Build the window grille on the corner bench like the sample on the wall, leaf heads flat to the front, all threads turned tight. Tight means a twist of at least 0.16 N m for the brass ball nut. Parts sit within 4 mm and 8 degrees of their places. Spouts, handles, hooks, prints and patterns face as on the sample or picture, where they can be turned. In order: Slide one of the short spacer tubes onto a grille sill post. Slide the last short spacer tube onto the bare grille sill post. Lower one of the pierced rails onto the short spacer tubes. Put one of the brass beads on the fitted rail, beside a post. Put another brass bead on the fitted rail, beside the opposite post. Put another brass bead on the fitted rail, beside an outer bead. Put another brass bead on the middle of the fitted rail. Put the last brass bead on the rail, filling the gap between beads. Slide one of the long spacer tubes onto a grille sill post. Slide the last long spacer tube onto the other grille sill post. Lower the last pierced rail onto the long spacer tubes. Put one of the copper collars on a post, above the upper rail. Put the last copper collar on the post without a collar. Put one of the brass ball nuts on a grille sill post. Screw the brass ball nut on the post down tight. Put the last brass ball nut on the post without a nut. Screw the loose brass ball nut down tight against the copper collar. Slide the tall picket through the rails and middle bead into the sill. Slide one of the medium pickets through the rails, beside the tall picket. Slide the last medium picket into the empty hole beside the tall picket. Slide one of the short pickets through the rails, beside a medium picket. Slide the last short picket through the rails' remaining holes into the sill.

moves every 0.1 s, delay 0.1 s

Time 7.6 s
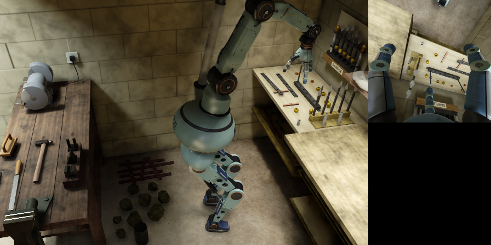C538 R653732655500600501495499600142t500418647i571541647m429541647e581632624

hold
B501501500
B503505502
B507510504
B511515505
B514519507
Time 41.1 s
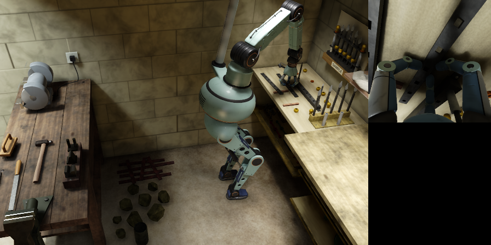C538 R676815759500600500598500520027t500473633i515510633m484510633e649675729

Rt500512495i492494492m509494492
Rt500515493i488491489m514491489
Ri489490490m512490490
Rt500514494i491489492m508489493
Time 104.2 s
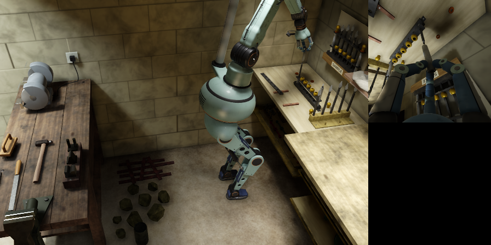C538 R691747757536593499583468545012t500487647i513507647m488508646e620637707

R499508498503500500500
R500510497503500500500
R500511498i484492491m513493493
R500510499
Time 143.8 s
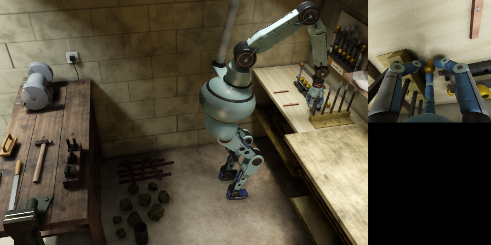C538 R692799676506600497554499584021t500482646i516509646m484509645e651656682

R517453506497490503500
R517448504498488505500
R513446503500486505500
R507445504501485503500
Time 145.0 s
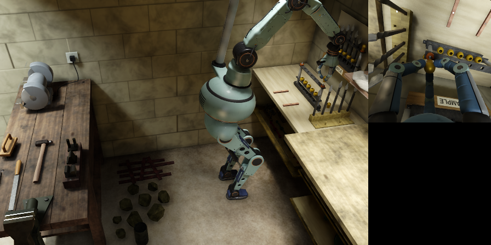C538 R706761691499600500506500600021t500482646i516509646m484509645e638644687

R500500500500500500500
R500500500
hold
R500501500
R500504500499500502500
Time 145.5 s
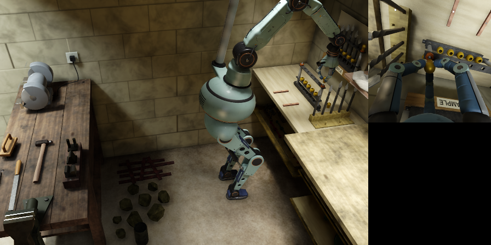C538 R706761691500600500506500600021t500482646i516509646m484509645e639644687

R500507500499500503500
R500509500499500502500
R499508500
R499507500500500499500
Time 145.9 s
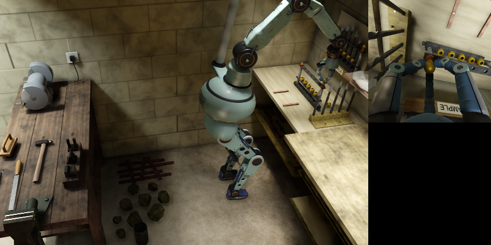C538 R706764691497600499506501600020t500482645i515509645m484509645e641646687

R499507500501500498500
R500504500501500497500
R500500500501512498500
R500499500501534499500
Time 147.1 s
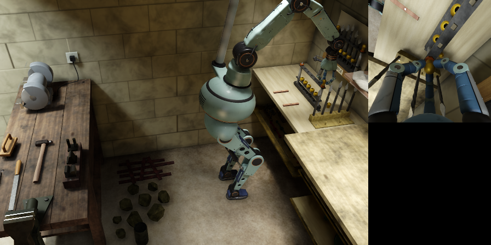C538 R706766691500600501597500524020t500483645i515509645m484509646e641646687

hold
Rt500504499i495497498m505497498
Rt500501500i500499500m501500500
Rt500498500i502501500m498501500
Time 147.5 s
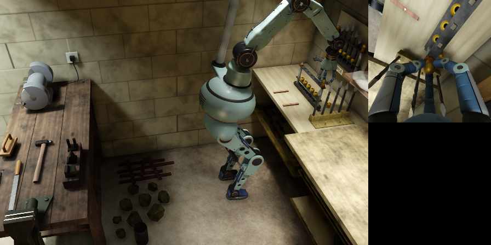C538 R706766691500600501597500525021t500482646i516509646m483509646e641646687

Rt500496500i503502500m497502500
Rt500493500i506504500m494504500
Rt500493500i506504501
hold
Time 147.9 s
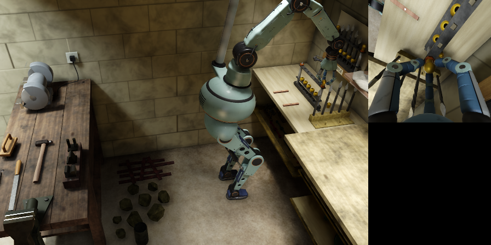C538 R706766691500600501597500525034t500475646i521512646m478512646e641646687

hold
R500501500500487500500m499501500
R500501500500465500500
R500500500500450500500
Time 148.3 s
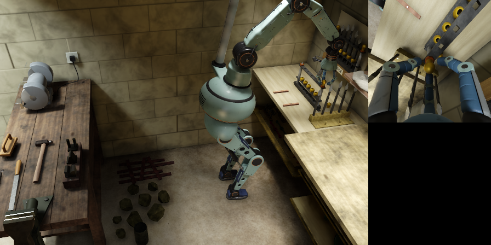C538 R706766691500600501588500548038t500473646i523513646m476513646e641646687

R500500500500445500500
R500500500500444500500
R500500500500445500500
R500500500500444500500
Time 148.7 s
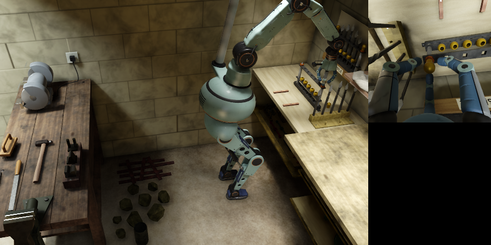C538 R706766691500600501525499597038t500473646i523513646m476514646e641646687

R500500500500444500500
R500500500500443500500
R500500500500443500500
R500500500500444500500
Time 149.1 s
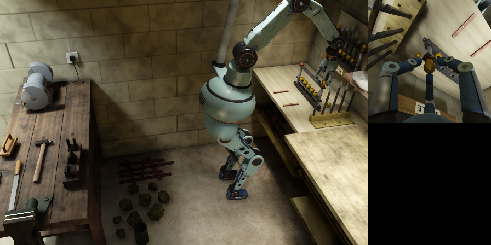C538 R706766691500600501444499583038t500473646i523513646m476514646e641646687

R500500500500444500500
R496501501500456500500
R490503504500479500500
R486503502
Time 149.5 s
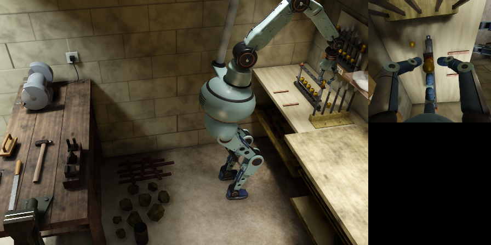C538 R704767692500600501407499537039t500473646i523513646m476514646e640645687

R485502495
R485501493t500502500
R484500497t500505499
R485499504500500500500t500507499
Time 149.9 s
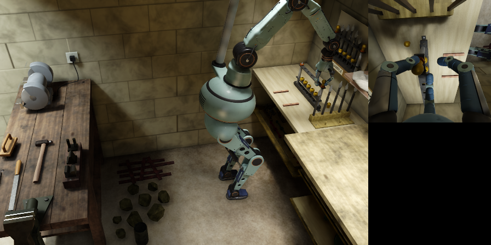C538 R698768690500600501407500537043t500467648i523513646m476514646e637643686

R488500511t500508498
R494500517t500509498
R502499519t500505499
R509501516
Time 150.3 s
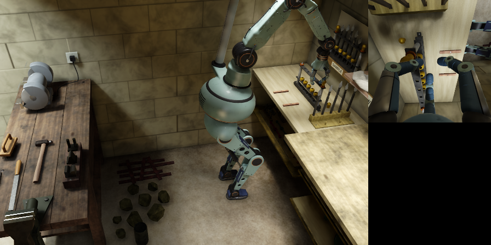C538 R695767695501600501407500537035t500478645i523513646m476514646e635642688

R514501510t500497501
R516501502t500495502
R515501496t500493502
R511501490t500491502
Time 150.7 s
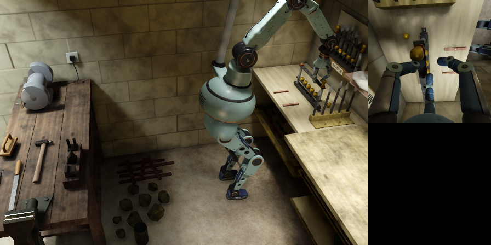C538 R701767698500600501407500536035t500479645i523513646m476514646e638644689

R506501484t500491502
R498501480t500490502
R491500481t500497501
R487499488t500502500
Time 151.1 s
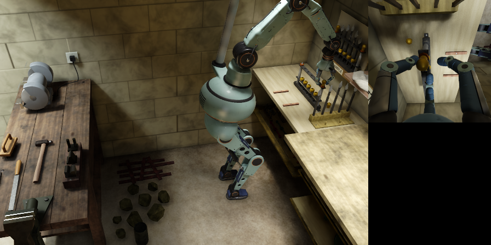C538 R701768691500600501407500536043t500466648i523513646m476514646e638644687

R486500497t500504499
R487500504t500506499
R489500510t500508498
R493500516t500510498
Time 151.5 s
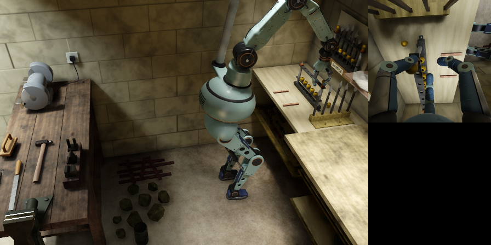C538 R695768691500600501407500537043t500466648i523513646m476514646e635642687

R501500521t500510498
R510500518
R515501511
R516501502t500496501
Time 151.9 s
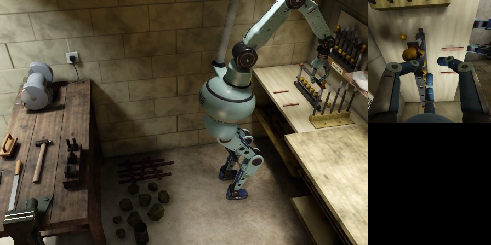C538 R698767698500600501407500536034t500479645i523513646m476514646e636643689

R515501496t500494502
R511501490t500492502
R505501484t500491502
R499501480t500490503
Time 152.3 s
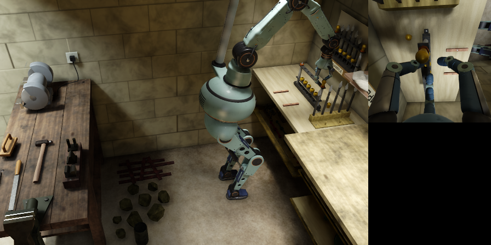C538 R703767696501600501406500535038t500473646i523513646m476514646e639645689

R490501479t500494501
R487499487t500502500
R486499497t500504499
R487500504t500505499
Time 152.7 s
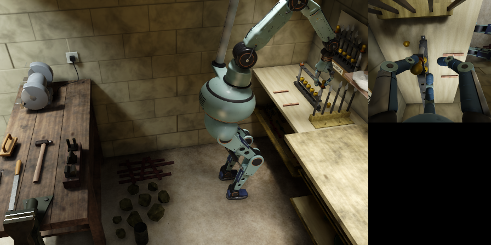C538 R698768690500600501407500536044t500465648i523513646m476514646e637643686

R489500510t500507498
R494500516t500509498
R502500520t500508498
R510500518t500502500
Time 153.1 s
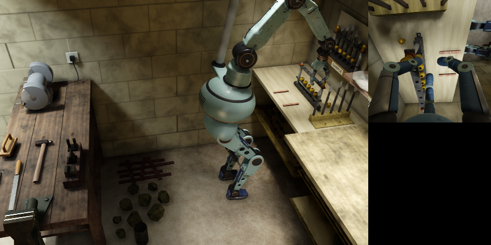C538 R695767695500600501407500537036t500477645i523513646m476514646e635642688

R515501511t500498501
R516501503t500496501
R515501496t500493502
R511501490t500492502
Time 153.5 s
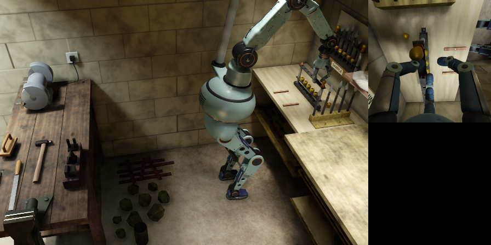C538 R700768698500600501407500536034t500479644i523513646m476514646e638644689

R506501484t500491503
R505499481t500490503
R509495481t500493502
R512493490
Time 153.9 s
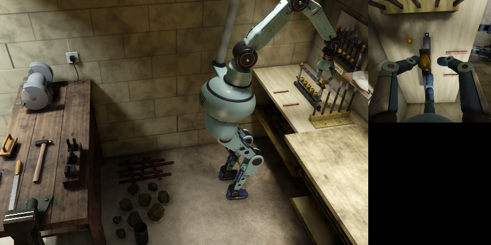C538 R704767692500600501407500536042t500468648i523513646m476514646e640645687

R507496498t500502499
Rt500504499
Rt500504499
hold
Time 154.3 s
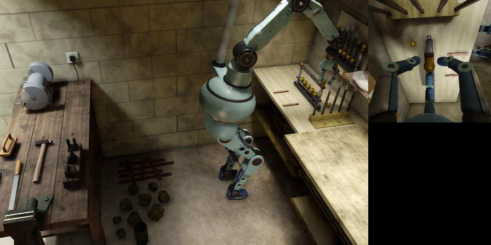C538 R706766691500600501407500536040t500471647i523513646m476514646e640646687

R497503502
R491508505
R486509502
R486504495
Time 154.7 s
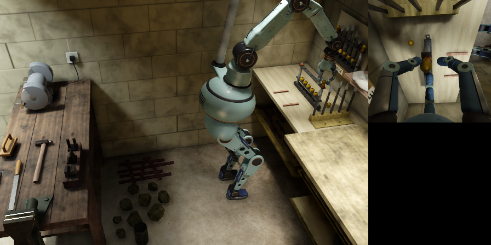C538 R703768692500600501407500536041t500470647i523513646m476514646e640645687

R486501493
R484500497t500505499
R484500504t500507498
R484500511t500508498
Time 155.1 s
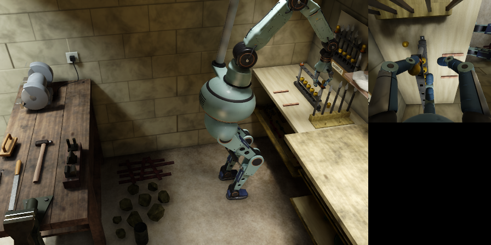C538 R697769690500600501407500537042t500467648i523513646m476514646e636643686

R489500518t500509498
R499499523t500505499
R510500520
R518500513t500498500
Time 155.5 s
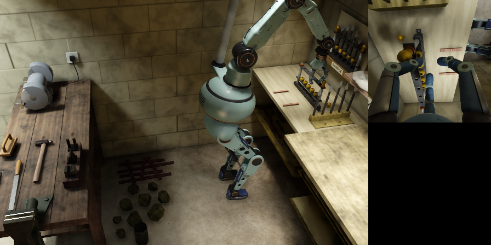C538 R695768698500600501407500537036t500476646i523513646m476514646e636642689

R521501504t500496501
R520500495500500500500
R515500486
R507500480
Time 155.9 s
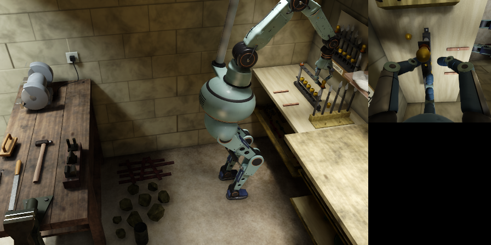C538 R703768697500600501407500537039t500473646i523513646m476514646e640646689

R504498481
R506494488
R507493495
R504496499
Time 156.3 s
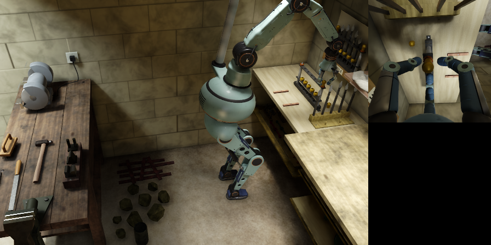C538 R706766691500600501407500537039t500472647i523513646m476514646e641646687

hold
hold
Rt500506500i495497500m505497500
Rt500512500i490494500m510494500
Rt500512500i490494500m510494500
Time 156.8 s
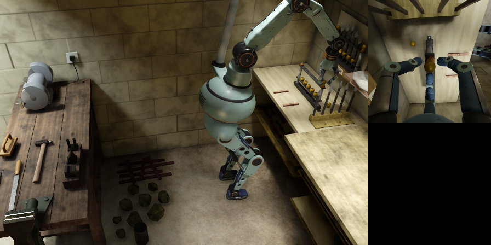C538 R706766691500600501407500537025t500480647i518510647m482510647e641646687

Rt500503500i498499500m503498500
Rt500505497i492496496m507496496
Rt500513492i483490489m516491490
R500500500500504500500t500514492i482490489m516491490
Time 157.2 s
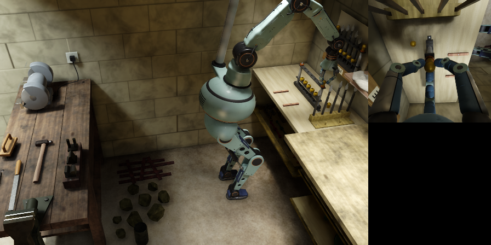C538 R706766691500600501407500537021t500482646i516509646m484509646e641646687

R500500500500523500500i483490490
R500500500500544500500t500512494
R500499500500554500500t500513494i482490490m516491491
R500499500500557500500t500515493i480489488m518489489
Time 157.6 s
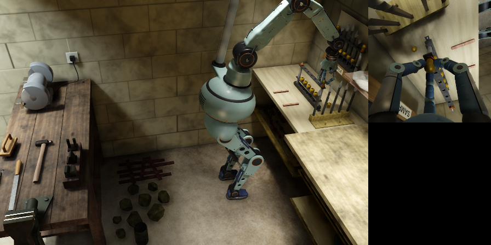C538 R706766691500600501439499579020t500482646i516508646m485509645e641646687

R500500500500556500500t500517491i477488486m520487487
R500500500500556500500t500518490i476488484m521487486
R500499500500557500500
R500499500500557500500t500518491i476488485
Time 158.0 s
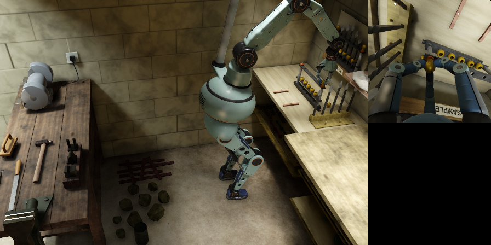C538 R706767691500600501518499598020t500482645i516508646m485509645e641646687

R500499500500557500500t500512494i483492490m514490491
R500500500500556500500t500512495i483492491m513490492
R500500500500557500500i482493491
R500499501500552500500t500513494i480493490m513488492
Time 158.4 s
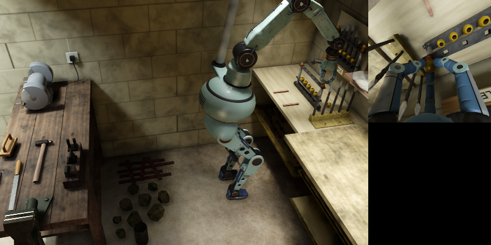C538 R706767691500600500586500552020t500482646i518506646m487511645e641646687

R500500501500533500500t500515492i477493488m514485490
Rt500517491i474494486m516482488
Rt500518490i473496485m516480486
Ri473497485m515479486
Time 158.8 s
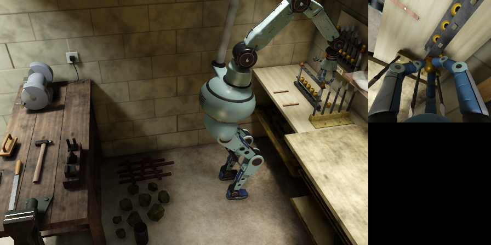C538 R706767691500600500597500526020t500482646i517504645m488513645e641646687

R500500500500505500500m515478486
R500499500500524500500
R500499500500541500500i472498486m514477487
R500500500500531500500
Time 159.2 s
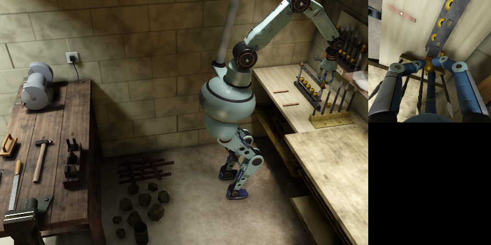C538 R706767691500600500600500495019t500483645i517504645m488513645e641646687

R500500500500513499500t501518491i471500485m513475486
hold
hold
R501500500500524500500t501518491i471502485m512473486
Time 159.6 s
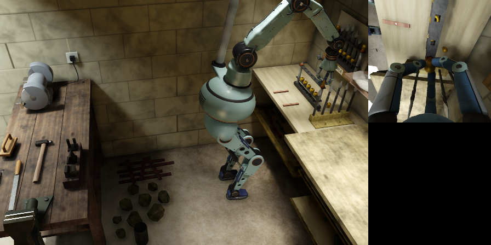C538 R706767691500600500599500484019t500483645i517504645m488513645e641646687

R501500500500544500500
R500500500501534500500t501518490i470503485m512472485
Rt501518490i472505487
R499500499500503500500t501519490i474504488
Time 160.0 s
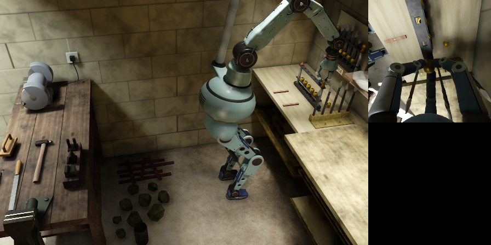C538 R706766692500600501584500446018t500482646i514504644m488514645e641646687

hold
hold
Rt501514493i481500491m512478488
Rt500505498i494500498m504494497
Rt500499500i501500500m499500500
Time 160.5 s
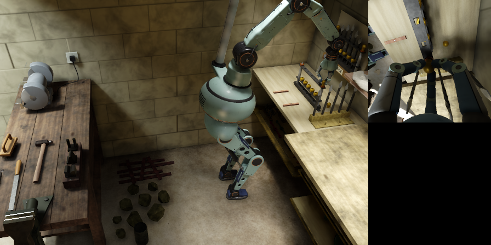C538 R707766692500600501584500445018t500482646i514505644m488514645e641646687

Rt500497500i502502500m497501500
Rt500495500i503503500m495501500
Rt500493500i506507501m492500501
Ri506509502m492499501
